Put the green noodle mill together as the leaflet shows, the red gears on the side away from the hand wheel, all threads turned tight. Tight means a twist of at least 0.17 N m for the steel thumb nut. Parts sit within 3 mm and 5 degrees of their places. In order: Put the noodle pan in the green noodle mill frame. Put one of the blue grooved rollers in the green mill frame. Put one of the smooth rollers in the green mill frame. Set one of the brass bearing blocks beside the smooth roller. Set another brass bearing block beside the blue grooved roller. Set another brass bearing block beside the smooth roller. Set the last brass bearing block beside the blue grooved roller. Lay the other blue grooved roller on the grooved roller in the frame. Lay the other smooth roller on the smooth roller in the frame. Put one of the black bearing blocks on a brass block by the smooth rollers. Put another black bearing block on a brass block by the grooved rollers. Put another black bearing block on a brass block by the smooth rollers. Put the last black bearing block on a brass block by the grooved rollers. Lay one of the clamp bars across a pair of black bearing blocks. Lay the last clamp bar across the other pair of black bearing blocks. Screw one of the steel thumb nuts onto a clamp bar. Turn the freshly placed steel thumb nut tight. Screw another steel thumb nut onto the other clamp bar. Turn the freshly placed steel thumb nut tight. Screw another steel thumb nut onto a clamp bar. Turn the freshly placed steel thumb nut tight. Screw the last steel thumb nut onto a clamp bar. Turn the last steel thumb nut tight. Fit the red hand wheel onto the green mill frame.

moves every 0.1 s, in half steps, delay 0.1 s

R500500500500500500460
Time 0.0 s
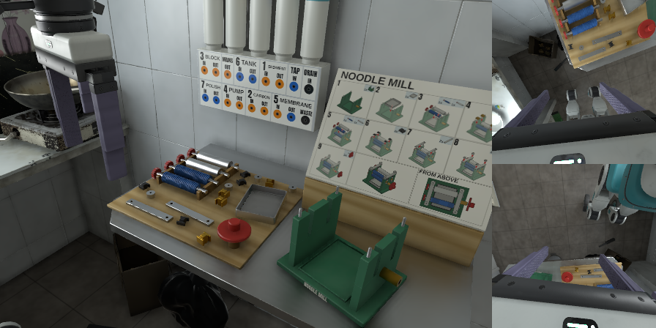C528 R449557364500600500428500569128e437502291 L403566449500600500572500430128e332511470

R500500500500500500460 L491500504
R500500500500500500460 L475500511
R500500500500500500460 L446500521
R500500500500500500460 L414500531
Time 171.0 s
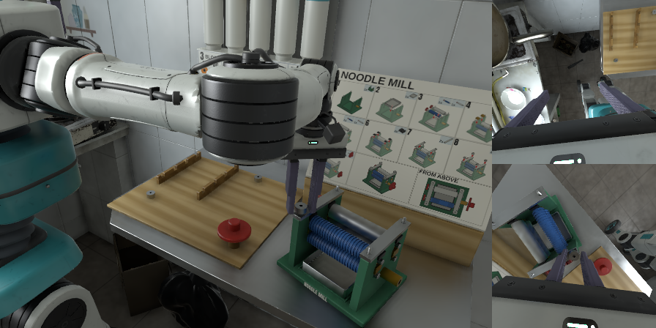C528 R532602398500600500401500488033e504525329 L370543490500600500588500452128e298497491

R500500500500426500500
R500500500500394500500
R500500500500384500500
R500500500500382500500
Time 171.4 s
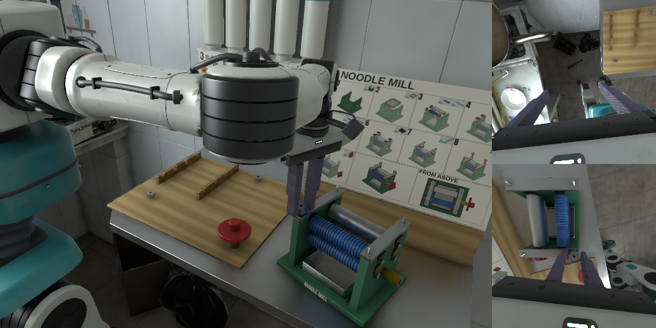C528 R532602398500600500424500435033e504524329 L370543490500600500588500452128e298497491

R500500500500384500500e500506498
R500500500500384500500
R502500500500384500500
R500500500500384500500
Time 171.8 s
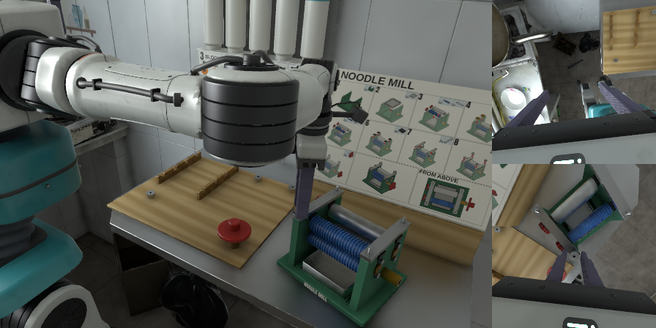C528 R532602398500600500504500400033e504525329 L370543490500600500588500452128e298497491

R500500500502382500500
R500500500500382500500
R500500500500384500500
R500500500500384500500
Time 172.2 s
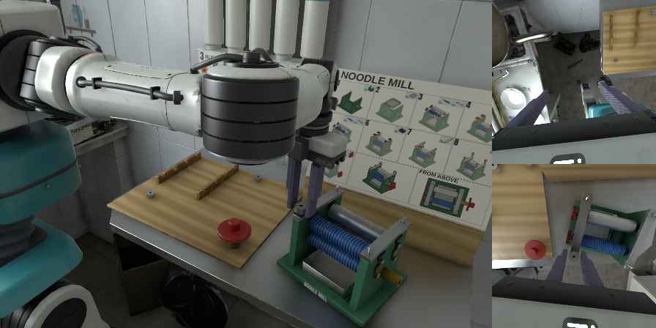C528 R532602398500600500581500441033e504524329 L370543490500600500588500452128e298497491

R500500500500384500500e500508498
R500500500500384500500
R500500500500384500500
R500500500500382500500
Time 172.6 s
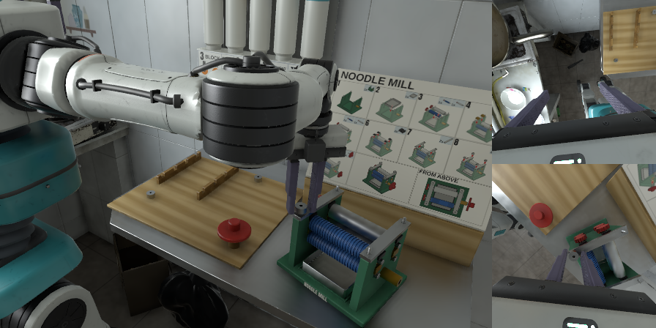C528 R533602398501600500596499526033e504525329 L370543490500600500588500452128e298498491

R500500500500382502500
R500500500500384502500
R500500500500384500500
R500500500500384500500
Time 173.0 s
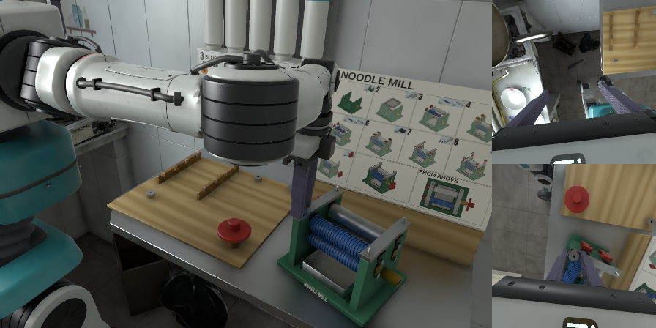C528 R532602398500600500528500596033e504525329 L370543490500600500588500452128e298498491

R500500500500384500500
R500500500500384500500
R500500500500384500500e500506498
R500500500500410500479
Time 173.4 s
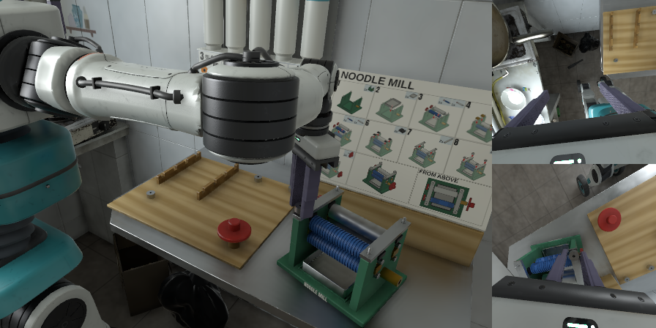C528 R532602398500600500453500588033e504524329 L370543490500600500588500452128e298498491

R500500500500456500500
hold
hold
hold
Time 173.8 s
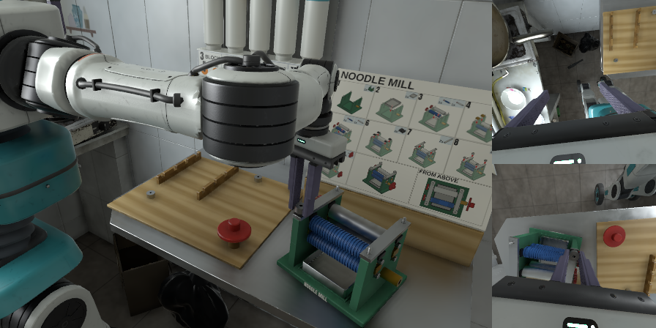C528 R532602398500600500428500570023e504525329 L370543490500600500588500452128e298497491

hold
R500500500500528500500
R500500500500576500500
R500500500500606500500
R500500500500614500500
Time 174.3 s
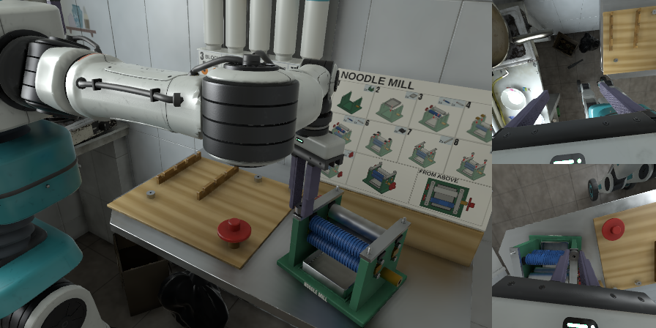C528 R532602398500600500450500587023e504525329 L370543490500600500588500452128e298497491

R500500500500616500500
R500500500500618500500
R500500500500618500500
R500500500500616500500e500508498
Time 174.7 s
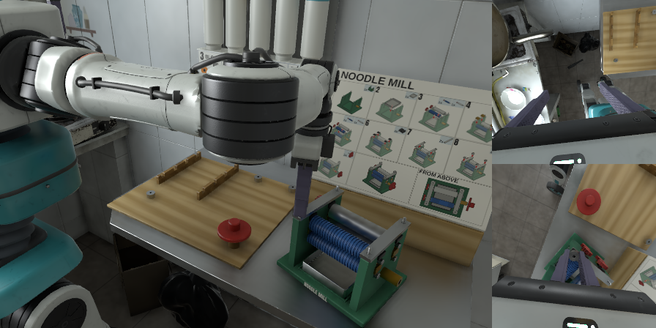C528 R532602398500600500536500593023e504524329 L370543490500600500588500452128e298497491

R500500500500616500500
R500500500500616500500
R500500500500616500500
R500500500500618500500
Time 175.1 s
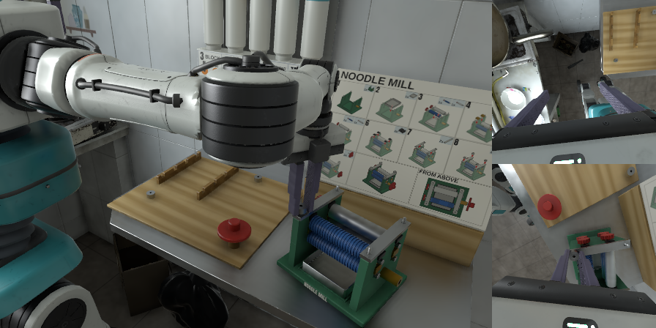C528 R532602398500600500598500520023e504525329 L370543490500600500588500452128e298498491

R500500500500618500500
R500500500500616500500
R500500500500616500500
R500500500500618500500
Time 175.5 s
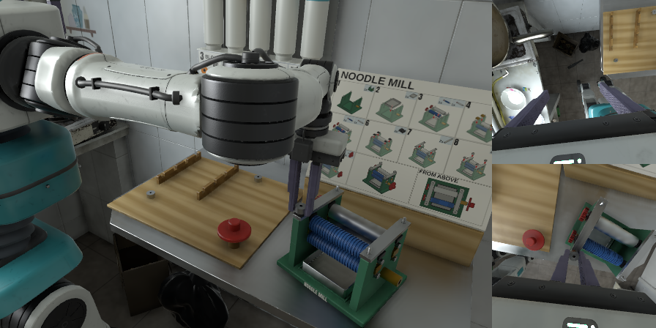C528 R532602398500600500576500435023e504524329 L370543490500600500588500452128e298498491

R502500500500618500500
R502500500500616500500e502508500
R502500500500616500500
R502500500500616500500
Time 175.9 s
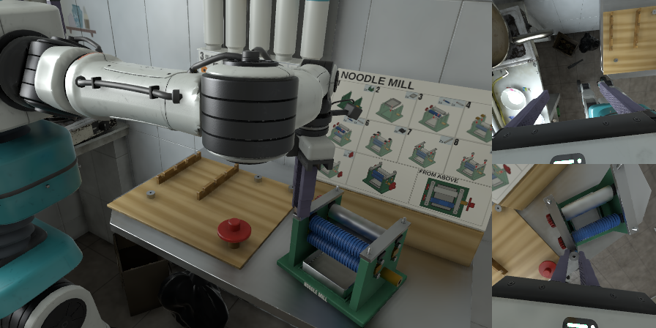C528 R532602398500600500497500400023e504525329 L370543490500600500588500452128e298497491

R500500500500618500500
R500500500500618500500
R500500500500616500500
R500500500500616500500
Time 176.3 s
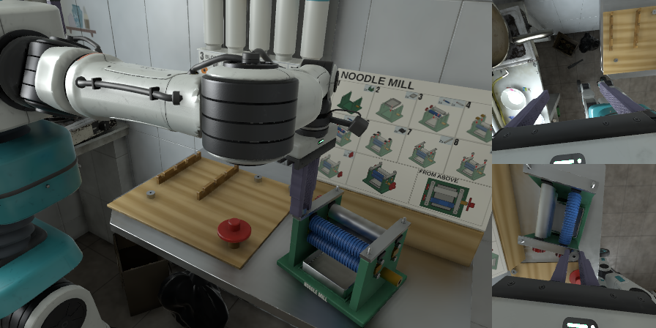C528 R532602398500600500427500432023e504524329 L370543490500600500588500452128e298497491

R500500500500590500500
R500500500500542500500
hold
hold
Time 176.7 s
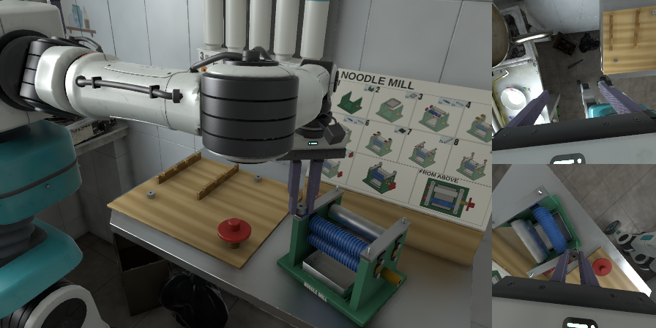C528 R532602398500600500401500488023e504524329 L370543490500600500588500452128e298497491

R500500500500500500510
hold
hold
hold
R500500500500492500500
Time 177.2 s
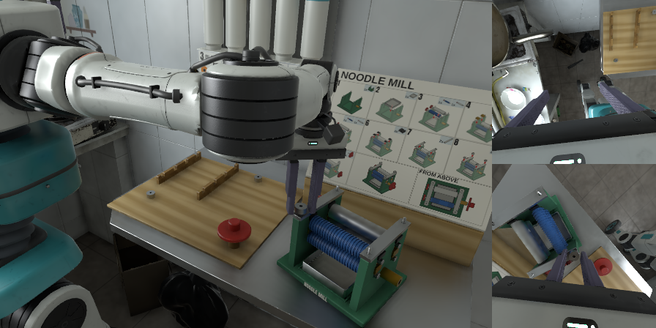C528 R532602398500600500401500488033e504524329 L370543490500600500588500452128e298497491

R500500500500450500500
R500500500500406500500e500508498
R500500500500388500500
R500498500500384500500
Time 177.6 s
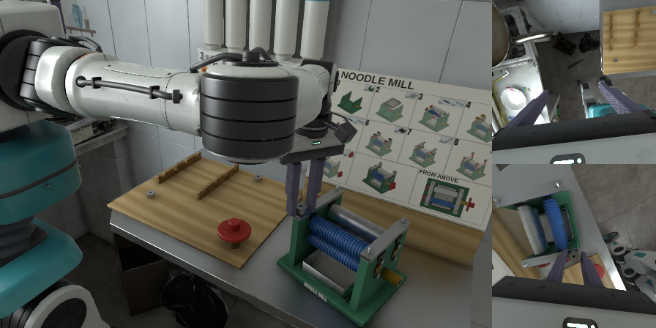C528 R532602398500600501418501443033e504525329 L370543490500600500588500452128e298498491

R500500500500382500500
R500500500500384500500
R500500500500384500500
R500500500500382500500
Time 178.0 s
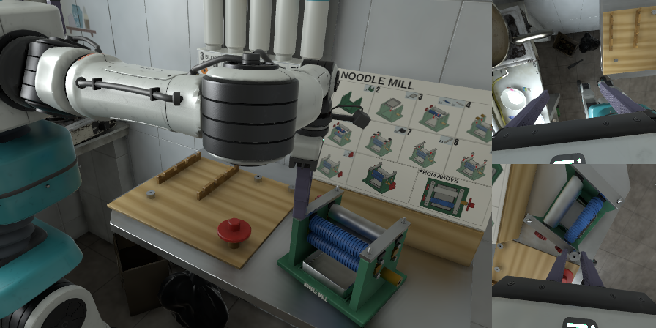C528 R532602398500600500482500402033e504525329 L370543490500600500588500452128e298498491

R500500500500384500500
R500500500500384500500
R500500500500384500500
R500500500500384500500e500506498
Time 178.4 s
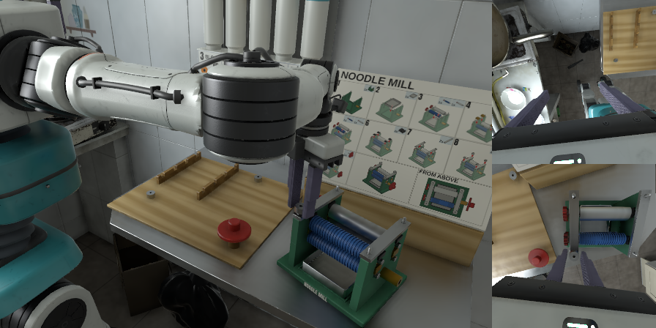C528 R532602398500600500574500432033e504524329 L370543490500600500588500452128e298498491

R500500500500382500500
R500500500500382500500
R500500500500384500500
R500500500500384500500
